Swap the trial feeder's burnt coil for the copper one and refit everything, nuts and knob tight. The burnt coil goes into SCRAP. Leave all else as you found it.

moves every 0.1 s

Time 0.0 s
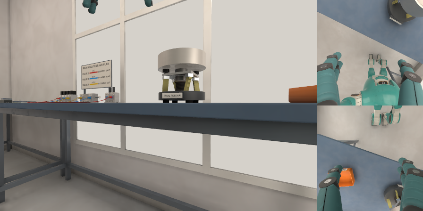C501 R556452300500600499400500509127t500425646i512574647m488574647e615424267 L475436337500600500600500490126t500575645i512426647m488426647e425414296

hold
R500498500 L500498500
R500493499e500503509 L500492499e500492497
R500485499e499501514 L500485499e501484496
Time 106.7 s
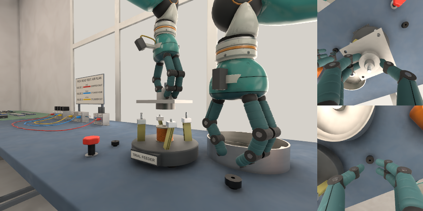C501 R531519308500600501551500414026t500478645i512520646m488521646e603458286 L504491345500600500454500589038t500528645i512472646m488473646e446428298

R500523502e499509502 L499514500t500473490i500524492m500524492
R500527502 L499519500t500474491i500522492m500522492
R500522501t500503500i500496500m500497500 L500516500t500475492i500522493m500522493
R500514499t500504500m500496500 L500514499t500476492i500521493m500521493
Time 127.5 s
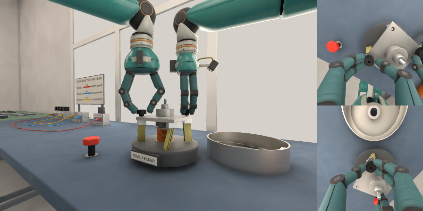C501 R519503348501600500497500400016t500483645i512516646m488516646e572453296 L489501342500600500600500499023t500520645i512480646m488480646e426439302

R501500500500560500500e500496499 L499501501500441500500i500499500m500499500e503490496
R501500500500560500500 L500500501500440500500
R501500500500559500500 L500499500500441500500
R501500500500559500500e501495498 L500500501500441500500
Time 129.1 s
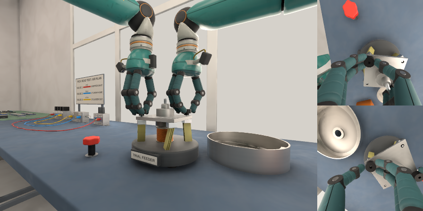C501 R519502348500600499418500443025t500479645i512520646m488520647e572451296 L489501342500600500560500580016t500517645i512484646m488483646e428435300

R500500501500442500500t500499500 L500500499500558500500
R500500501500442500500 L500500499501559500500
R499501500500441500500 L500500499500559500500e499507503
R499500500501441500500t500503500i500497500m500496500e500501501 L500500499500558500500t500495498i500505499m500504499
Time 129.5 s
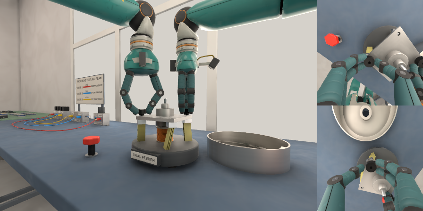C501 R519502349500600500490500400026t500478645i512521646m488521647e572453297 L489501342500600499600500506016t500517645i512484646m488483646e426438302

R499501500501442500500t500504500i500496500m500495500 L500500499501558500500t500498500i500501500m500501500
R499501500500446500500m500495500 L500500499501554500500t500501500i500499500m500499500
R499503499500467499500t500504500i500496500m500499500 L499500500500533500500t500502500i500498500m500498500
R500501500500495500500t500502499i500499499m500498499 L500500500500506500500t500503500i500497500m500497500
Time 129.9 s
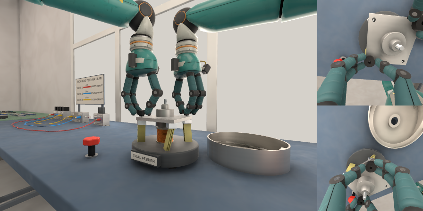C501 R519503348501600501548500412019t500482645i512517646m488517647e572455297 L489502341500600500586500449020t500520645i512483647m488482646e425441302

R501501501500525500500t500506498i500496499m500495498 L500499500500475500500
R501501501500546500500t500507497i500495498m500493498e499494499 L500498501499453500500m500499500
R501500500500556500500m500493498 L501499501499444500500t500501500i500498500m500499500
R501500500500559500500t500507498i500495499m500493498 L500500501500442500500t500501500e505490497
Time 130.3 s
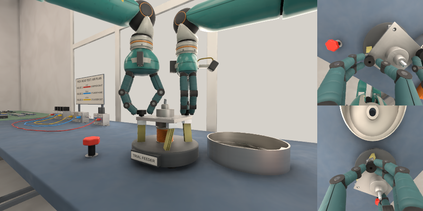C501 R519503348501600500484500401017t500483645i512516646m488516646e572453296 L489501341500600500599500513024t500521645i512480647m488480646e426439302

R501500500500559500500m500493498 L500500501500442500500
R501500500500558500500e500496499 L500499501500442500500t500501500i500499500m500499500
R501500500500558500500 L499499501500441500500
R501500499500559500500 L499500501500441500500
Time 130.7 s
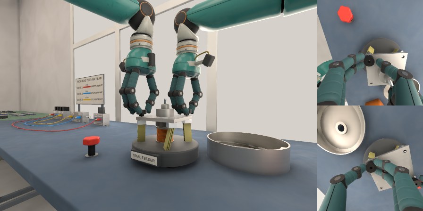C501 R519503348501600499415500448016t500483645i512516646m488516646e572452296 L488501342500600500555500584026t500522645i512479647m488479646e427435300

R501500499500559500500e501495498 L499501500499442500500e505489495
R500500499500558500500t500505498i500496498m500495498 L500500500500442500500t500496500i500505500m500504500
R500500499500558500500t500502500i500499500m500498500 L499501500500442500500t500495500
R500500500500554500500t500499500i500501500m500501500e500493498 L499502500500446500500t500495500i500505500m500504500
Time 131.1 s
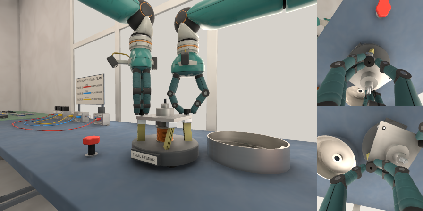C501 R520503348500600499405501530017t500483645i512516646m488517647e572450296 L488501342500600500473500596020t500519645i512483647m488481647e429430298

R500500500500533500500t500498500i500502500m500502500 L499502500500467500500t500496500i500504500m500501500
R500499500500506500500t500497500i500504500m500503500 L500501500500494500500t500496499i500503499m500503499
R500499501500476500500i500503500 L501500500500525500500t500492497i500506498m500507498
R500499501500454500500m500502500 L501500501500547500500t500488494i500509496m500510496
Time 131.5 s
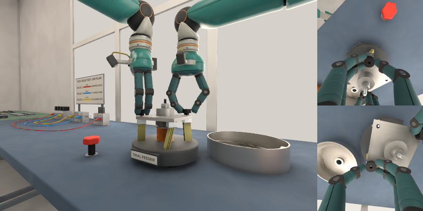C501 R520502348500600499403501525023t500480645i512520646m488520647e572449296 L488501342500600500479500598017t500517645i512484647m488483646e429430298

R500500501500444500500t500498500i500501500 L501500500500556500500t500489495m500509497e497508504
R500500501500441500500i500501500m500501500 L501500500500558500500t500488495i500510496m500510497
R500499501500441500500e498501501 L501500500500559500500
R500500500500441500500t500499500 L501500499500559500500i500509497
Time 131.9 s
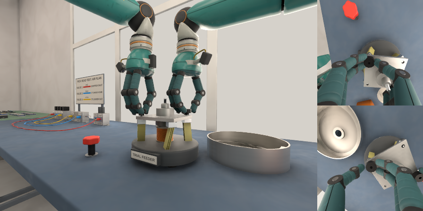C501 R520502348501600499418500443026t500478645i512521646m488521647e572451296 L488501342500600499560500580015t500516645i512485646m488483646e428434300

R499500500500442500500 L501500499500558500500
R500501501500442500500 L501500499500558500500
R499500501500442500500e499502501 L500500499500558500500e497506502
R499500500500442500500t500504500i500496500m500496500 L500500498501558500500t500491497i500507498m500507498
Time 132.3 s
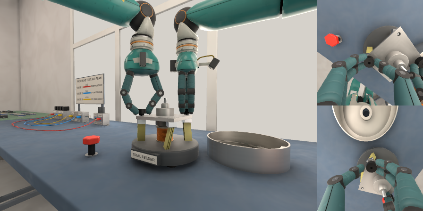C501 R519502349501600500490500401026t500478645i512521646m488521647e572452297 L489501342499600500600501507015t500517645i512485646m488484646e427438302

R499501499500442500500m500495500 L500500498501558500500t500497499i500502499m500502499
R499502499500445500500t500504500i500496500m500495500e502504500 L499500499500555500500t500501500i500499500m500499500
R499502500501465500500t500500501i500501500m500499500 L499500499500535500500t500502500i500498500m500498500
R500500500501487500500t500504499i500498499m500497499 L500500499500513500500t500503500i500497500m500496500
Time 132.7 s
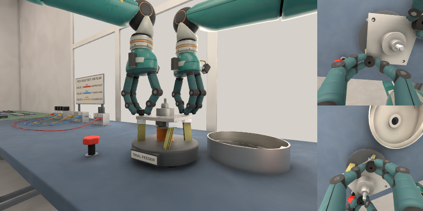C501 R519503348500600501550500413020t500481646i512518647m488517647e572454297 L489501341500600500585501447019t500519645i512483646m488482646e425441303

Rt500508497i500494498m500494498 Li500497500m500497500
Rt500511495i500492497m500492497
R501500501500504500500t500507497i500495499m500494498 L500500501500496500500
R501500501500524500500t500508497i500493498m500492497 L500499501500476500500t500501500i500498500
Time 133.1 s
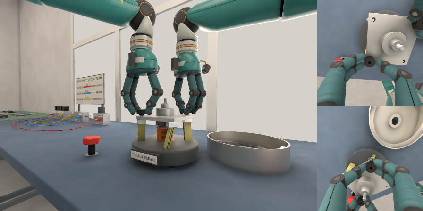C501 R519503348500600501545500411017t500483645i512516646m488516646e572454297 L489501341500600500588500452023t500521645i512481646m488480646e425441303

R501500501500546500500t500509497m500491497e499496499 L500498501500454500500e503491497
R502500500500557500500t500511496i500492498m500490497 L501498501500443500500t500501500m500499500
R502500500500560500500t500509497i500493498m500492497 L501499501500441500500t500501500i500499500
R502500500500560500500t500511496i500492498m500491497e500496499 L500500501499441500500e503492497
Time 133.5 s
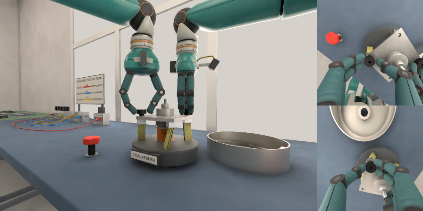C501 R519503348501600500466500406016t500483645i512516646m488516646e572453297 L489501342499600500595501531026t500522645i512479646m488479646e427438302

R501500500500560500500i500492497m500490497 L500499501500441499500
R501500500500560500500 L499500501500440500500e503490496
R501500499500559501500e501494499 L499501500500441500500
R501500499500559501500t500510496m500491497 L499500501500441500500
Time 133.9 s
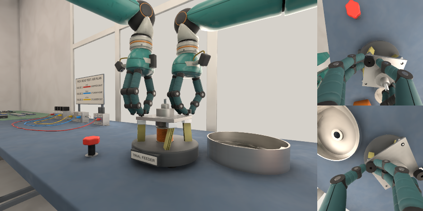C501 R519503348500600500406500466016t500483645i512516646m488516646e572451296 L488501342500600500537500593026t500522645i512479646m488479646e428434300

R501500499500559500500t500506498i500496499m500495498 L499500500500441500500t500496500i500504500m500504500
R500500499500559500500t500502499i500498499m500498499e500495499 L499501500500441500500t500495500i500505500e506488495
R500500499500555500500t500499500i500501500m500501500 L500502500500445500500m500504500
R500500500500534500500t500498500i500502500m500502500 L500501500500467500500t500499500i500500499m500501500
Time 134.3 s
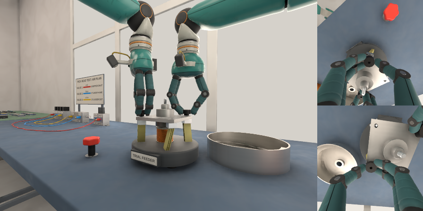C501 R520503348500600500410500544018t500482645i512517646m488517647e572449296 L488502342500600500458500591019t500518645i512483646m488482646e430430298

R500499500500506500500t500497500i500503500m500503500 L500501500500494500500t500497499i500502499m500502499
R500498501500476500500t500497500i500503500 L500500500500524500500t500493497i500505498m500505498
R500498501500454500500e500502500 L501500500500546500500t500490496i500507498m500507497
R500500501500444500500m500502500 L501500500500556500500t500493497i500505498m500505498
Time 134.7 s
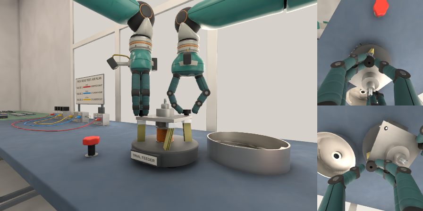C501 R520502348500600500400500504024t500479645i512520646m488520647e572450296 L488502342500600500499500600016t500517645i512484646m488483646e429431299

R500500501500441500500t500499500i500501500 L501500500500559500500t500493498i500505499m500505499
R500500500500441499500e498503501 L501500500500559500500e498507503
R499500500500442499500 L501500499500558500500
R499499500500442500500 L501500499500558500500
